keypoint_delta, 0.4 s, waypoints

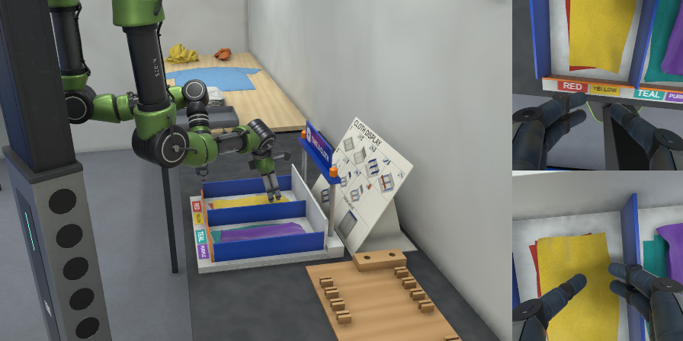R 37 709 1408, 23 97 2, 17 -2 -99, 25, tips 0 -21 146, 12 20 146, -12 21 147. L -175 628 1396, 0 100 2, 18 2 -98, 25, tips 0 22 146, 12 -21 146, -12 -20 147. Base. Camera 795, -1 41 91, 100 2 0

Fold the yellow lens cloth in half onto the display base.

R496428500500500499500500499t500500500i500501500m500500500 L500500500501500495499500504t500500500i500499500m500500500 B500500500
